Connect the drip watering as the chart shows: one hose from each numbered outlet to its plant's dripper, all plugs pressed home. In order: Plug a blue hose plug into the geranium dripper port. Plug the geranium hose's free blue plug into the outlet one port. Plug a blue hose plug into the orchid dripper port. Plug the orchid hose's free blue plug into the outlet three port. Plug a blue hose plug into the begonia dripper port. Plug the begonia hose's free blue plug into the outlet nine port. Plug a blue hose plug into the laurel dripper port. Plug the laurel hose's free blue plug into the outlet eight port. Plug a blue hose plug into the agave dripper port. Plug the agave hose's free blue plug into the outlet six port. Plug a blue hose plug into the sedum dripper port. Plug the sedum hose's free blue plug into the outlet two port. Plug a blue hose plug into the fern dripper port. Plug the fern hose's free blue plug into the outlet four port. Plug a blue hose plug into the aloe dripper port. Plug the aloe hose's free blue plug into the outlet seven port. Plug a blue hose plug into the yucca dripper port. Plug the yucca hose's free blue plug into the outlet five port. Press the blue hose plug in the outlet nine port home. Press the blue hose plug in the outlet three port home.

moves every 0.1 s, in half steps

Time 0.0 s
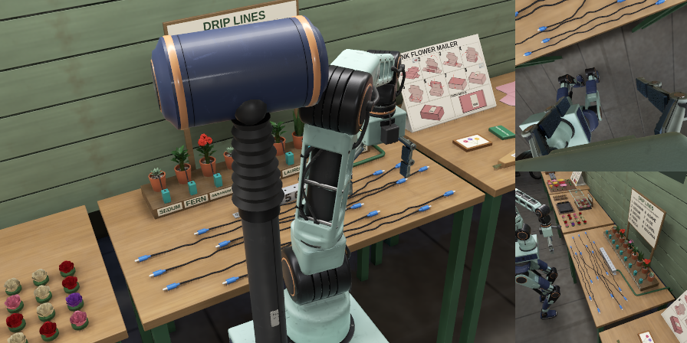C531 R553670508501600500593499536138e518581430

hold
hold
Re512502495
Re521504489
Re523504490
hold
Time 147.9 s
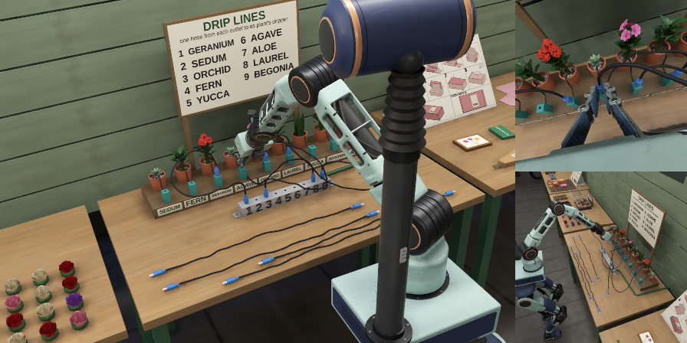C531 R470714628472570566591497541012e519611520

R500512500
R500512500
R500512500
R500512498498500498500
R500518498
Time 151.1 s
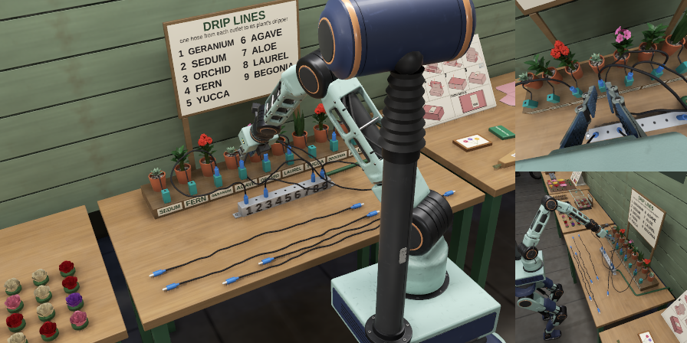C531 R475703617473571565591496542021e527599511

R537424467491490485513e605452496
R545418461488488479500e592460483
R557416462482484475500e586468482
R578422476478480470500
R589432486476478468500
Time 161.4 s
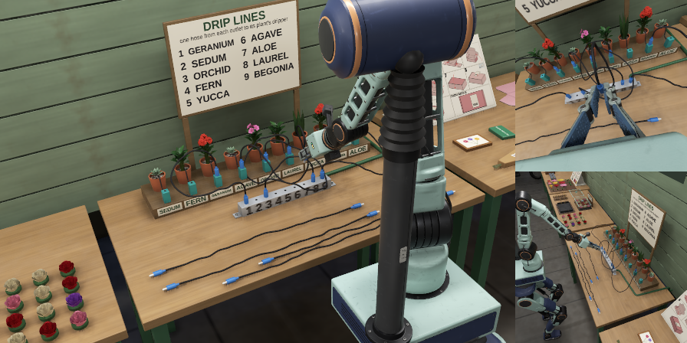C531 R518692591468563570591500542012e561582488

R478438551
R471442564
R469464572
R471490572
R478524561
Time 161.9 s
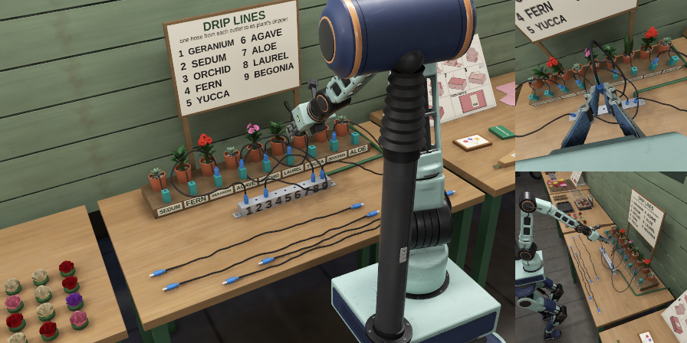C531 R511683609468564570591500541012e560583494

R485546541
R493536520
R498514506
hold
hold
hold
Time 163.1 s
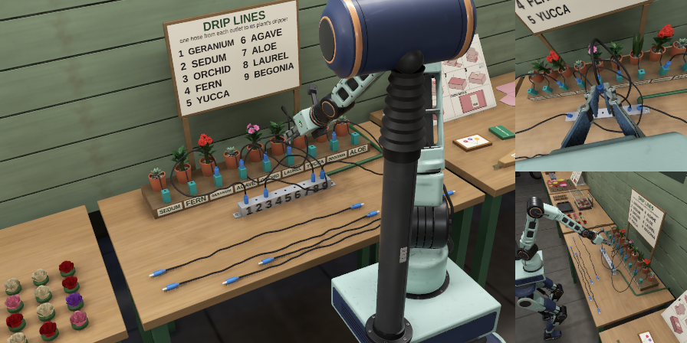C531 R510689613459564566585500553012e567587507

R500500502500476500500
R500500502500474500500
R500500502500474502500
R502498504500468502500
R504494506502464502500
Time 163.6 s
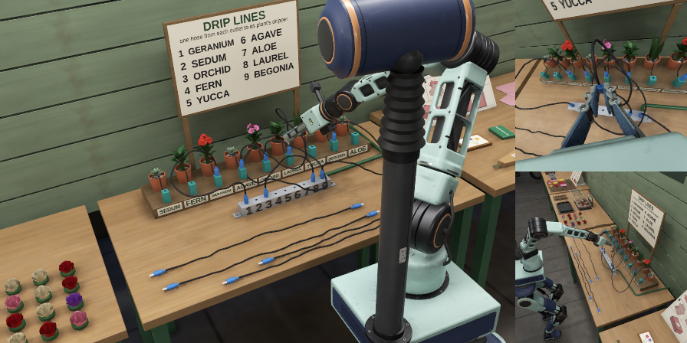C531 R510690613445564553568499573012e598601518

R507492509502462504500e638640554
R502496506500456502500e604650556
R500498506500448502500e568650557
R501498508502442502500
R500500506502440502500
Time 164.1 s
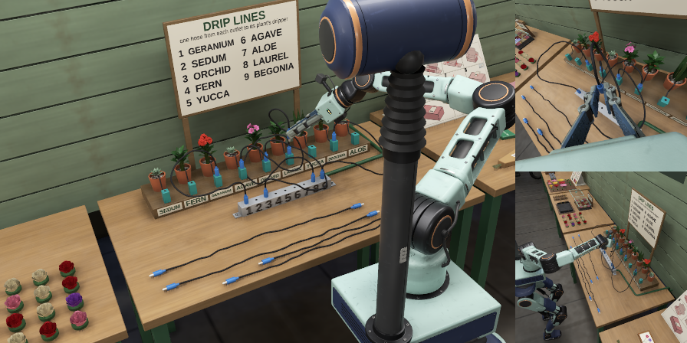C531 R512688615426564522528500596012e623639533

R498502506500448500500
R496504504500454500500
R496502502500464500500
R496502502502474500500
R498500500502484500500
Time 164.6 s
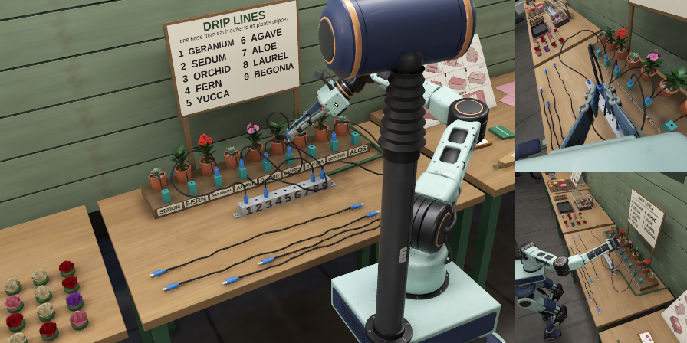C531 R512689616423563495493500600012e613655546

R498500500
hold
hold
hold
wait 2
R494488506500510498500
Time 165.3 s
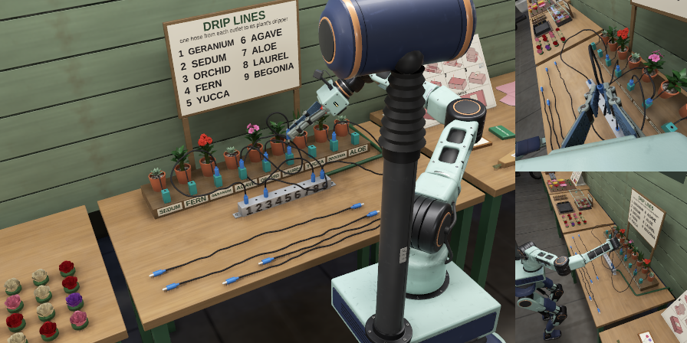C531 R511689616423563494492499600012e612655547

R487474511498520498500
R481464515500530500500
R474458520500538502500
R466456530500544500500e497438480
R459460539500548500500
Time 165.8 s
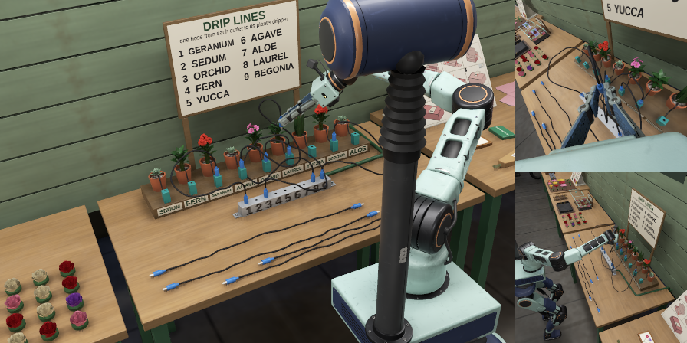C531 R505679622425564517522500598012e613642542

R455470545500552500500
R456482547500556500500
R465510544500552500500
R479536539500544500500
R507560517500528500500
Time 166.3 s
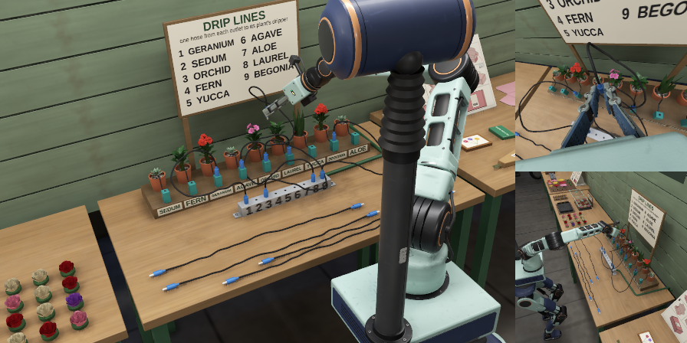C531 R495678634440564549564500577012e596618537

R529574490502514500500
R536574477
R530564476
R524552480498500498500
R517540485
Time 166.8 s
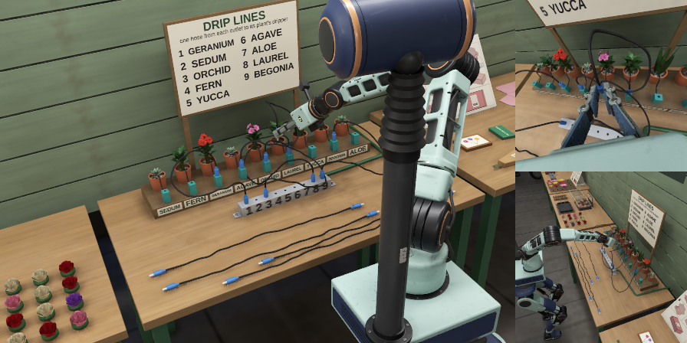C531 R502696629443563553568500573012e595613534

R509522493
hold
hold
hold
R500500500
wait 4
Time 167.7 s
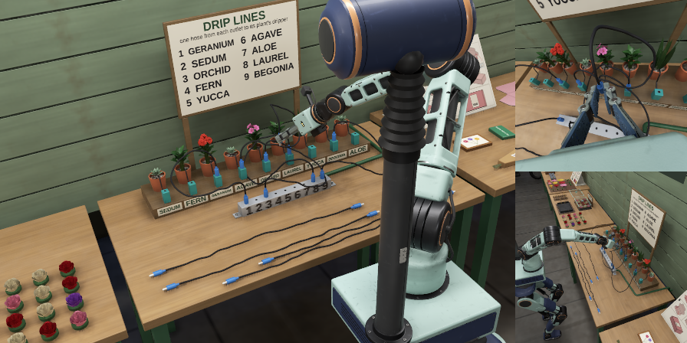C531 R503699628444563553568500573012e595613534

R507502482500506500500
R515506465500512500500
R520508447500518498500
R524514442498524498500
R526520440498528498500
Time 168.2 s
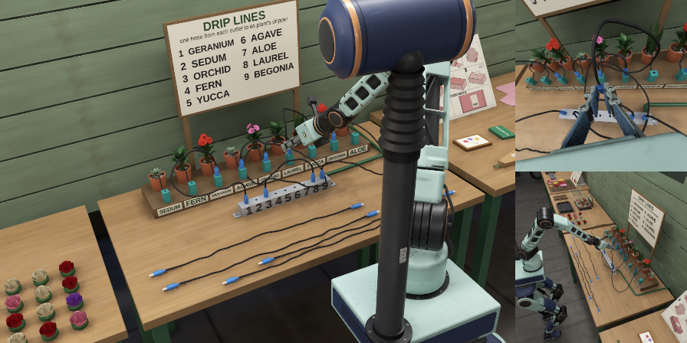C531 R508702616452563561579500561012e578597522

R528528442500532498500e394456444
R525548456500530498500e415484478
R520572471498526498500
R509580489498518498500
R502574504500510498500
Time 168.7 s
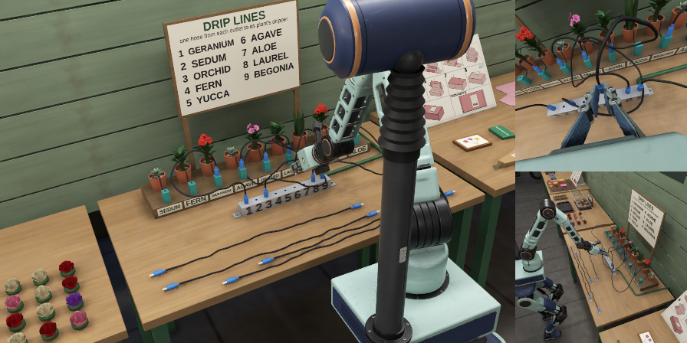C531 R512717608467563570590500543012e556595519

R497560510500504498500
R493546512
R495524508
R498510502
hold
hold
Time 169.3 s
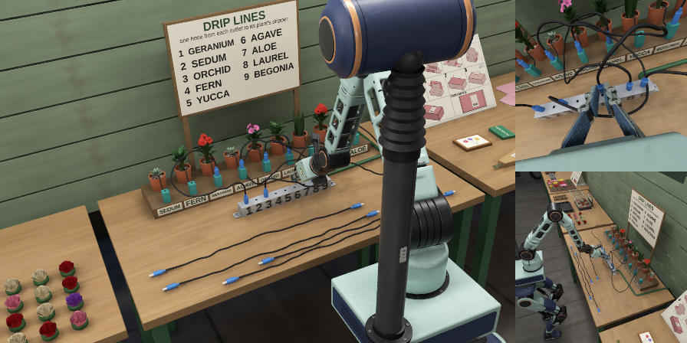C531 R511725610468563570591500542012e552601528

hold
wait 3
R498504500498500502500
R496510500498500504500
R496514500
R498512500
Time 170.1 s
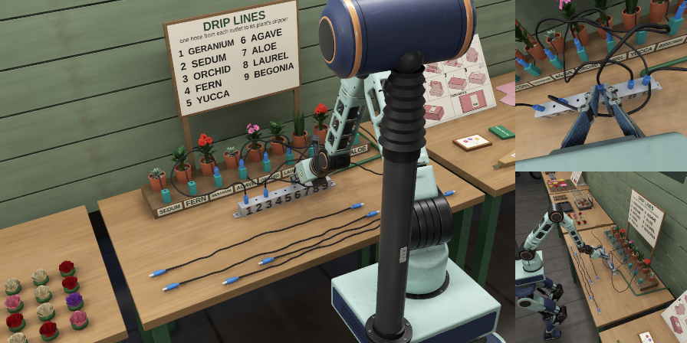C531 R511727609467564570591502542012e552603529

R500510500
R502512498
hold
hold
hold
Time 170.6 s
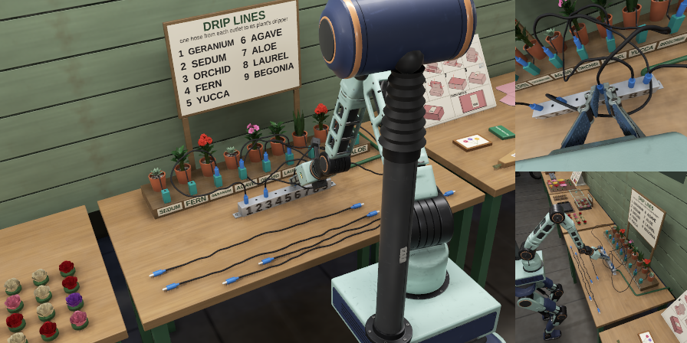C531 R511729609466563570591502542012e552604531

R500512498496500498500
R502518496
R502524496494500498500
R502528496
R502532494492500497500
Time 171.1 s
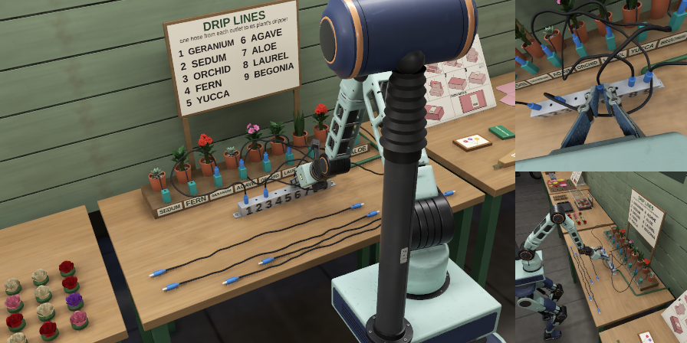C531 R511731609466563570591502542012e552605532

R502534494
R502528496
R502526498
R502514498494500498500
R500504500498500500500
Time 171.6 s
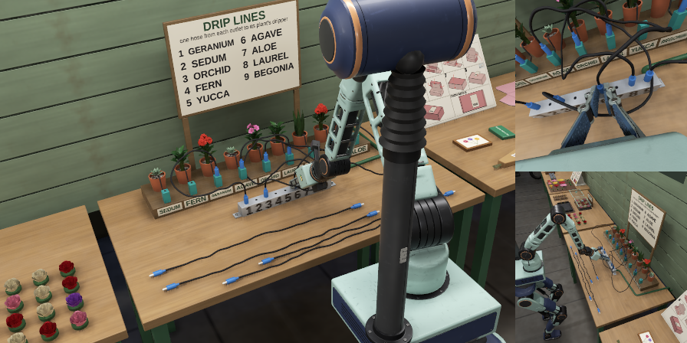C531 R511731609466563570591502542012e552605532

R500502500
hold
hold
R500502500500500500510
R500502500500500500509
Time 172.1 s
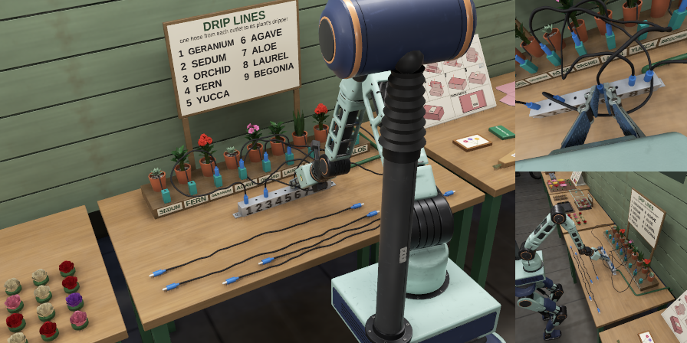C531 R511731609466563570591502542015e552605532

hold
hold
hold
hold
R507480484
R514458467
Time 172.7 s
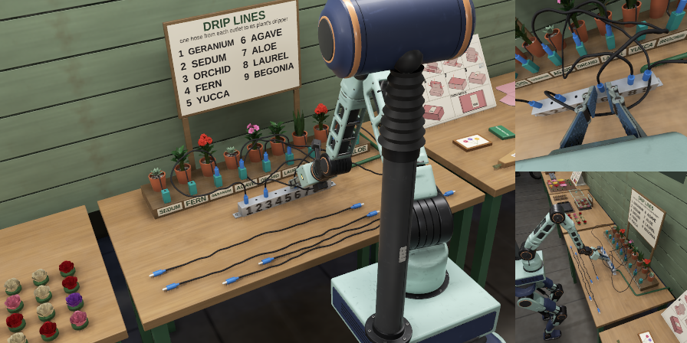C531 R512728607466563570591502542021e552604531

R520438449498502500500
R521430437496502500500
R516420425488508503500
R510416413475516508512
R495424407465522511500
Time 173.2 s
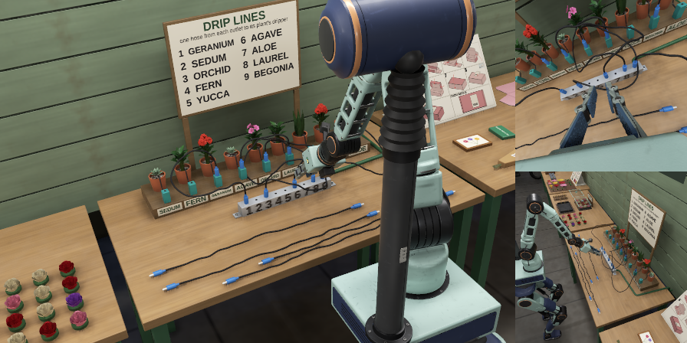C531 R516707587470571564594511533025e558586503

R481436408463524511500
R473462432469518510500
R471480456477512508500
R472490470481510507500
R472492470484510505500
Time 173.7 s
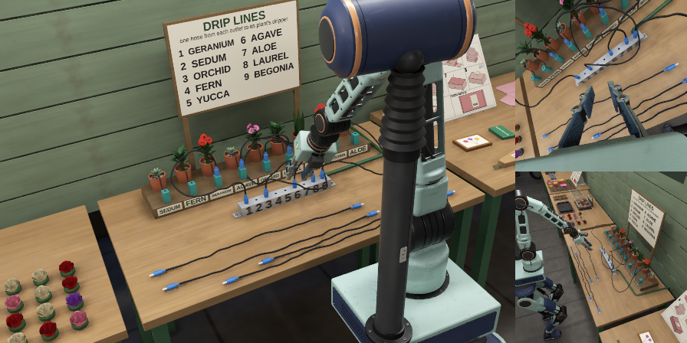C531 R509699572472582550596524515034e560581482

R474492470484510503500
R465494463477514506500
R440498449465522511500
R422504440457528515500
R416512444455530515500
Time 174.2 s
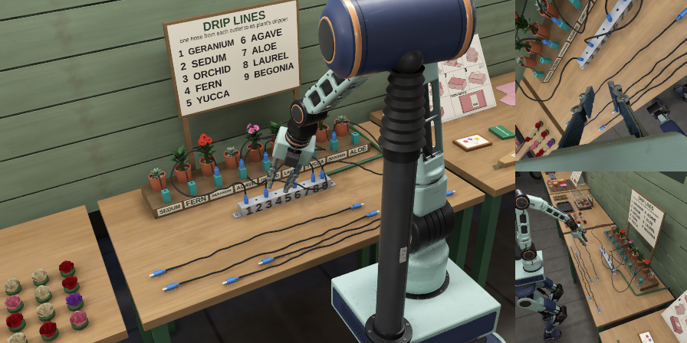C531 R495699559472591530593533487034e557581482

R411518449453530517500e457514545
R409522455451530518500e450518552
R409526461453530517500
R410528465453530517500
R410532467453528517500
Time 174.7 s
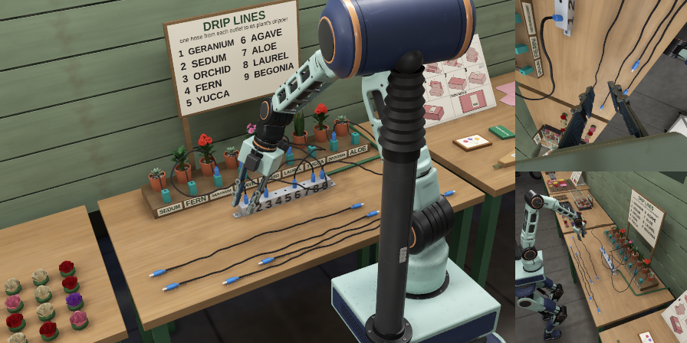C531 R470705548463593497579530446034e545586497

R408534469455530519500
R404540471455530519500
R402542475457528517500
R397548476459528515500
R395554476463528515500
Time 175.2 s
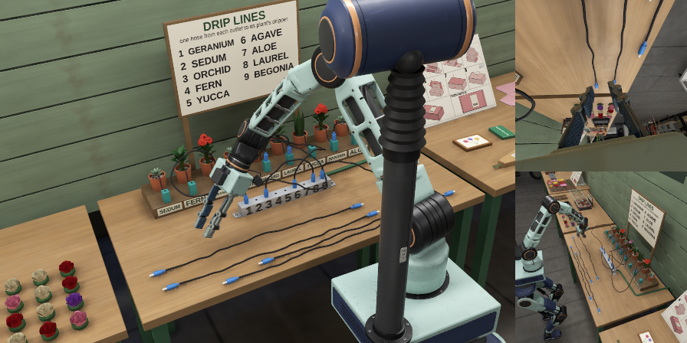C531 R443717540446580473557511419034e531600516

R401556481469524514500
R415556488475518510500
R432554493485512507500
R456550497
R476538498500502502500
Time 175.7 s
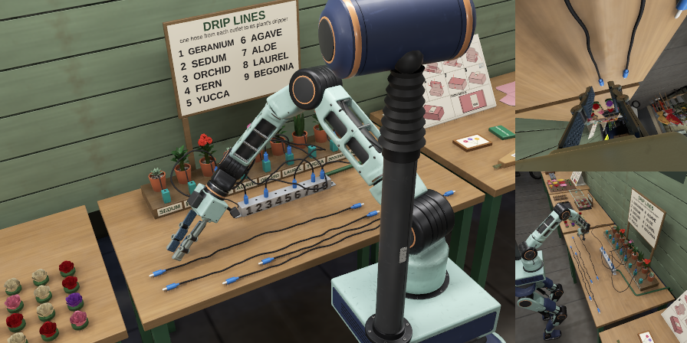C531 R424731536438571467547500412034e520617528

R490520501
hold
hold
hold
hold
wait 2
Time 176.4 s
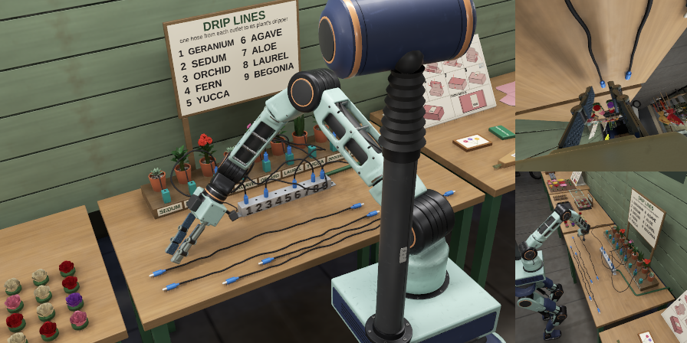C531 R423733537438571467547500412034e519619529

R485508487500504502500
R470514476500510502488
R464520475
R467520482
R473520488
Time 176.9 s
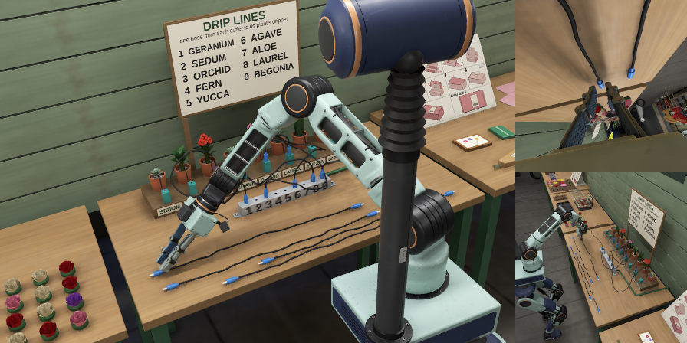C531 R415737532436571470543501410022e515623529

R483520491
R492516495
R498512500
R500508500
hold
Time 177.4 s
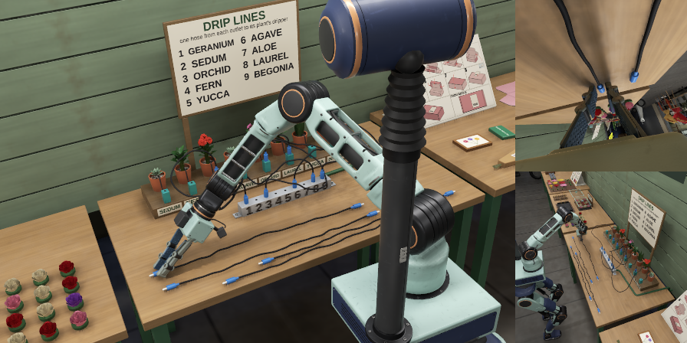C531 R414741531436571470543501410022e513626530

hold
R500502500500500500490
R500502500500500500490
R500502500500500500480
hold
hold
